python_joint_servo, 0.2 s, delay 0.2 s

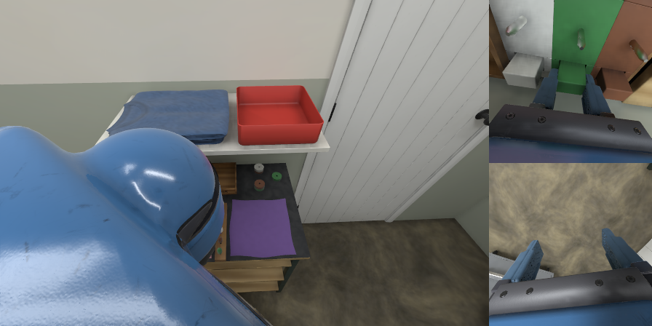R joints 22 19 84 0 -103 -22, 516 -396 -7, 0 0 -100, 0 100 0, 94. L joints 76 33 71 6 -88 -22, 249 798 54, 17 24 -96, -81 59 0, 39. Torso joints 589. Head 52 46. Camera 81 63 776, 43 55 -72, 78 -62 0
right.servo_j([0.392, 0.335, 1.457, 0.000, -1.793, -0.392])
right.gripper.move(0.094)
left.servo_j([1.329, 0.570, 1.240, 0.110, -1.531, -0.376])
left.gripper.move(0.039)
torso.move(0.589)
head.move(0.899, 0.798)

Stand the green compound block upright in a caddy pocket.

left.servo_j([1.330, 0.568, 1.242, 0.110, -1.531, -0.376])
left.gripper.move(0.054)
head.move(0.896, 0.800)
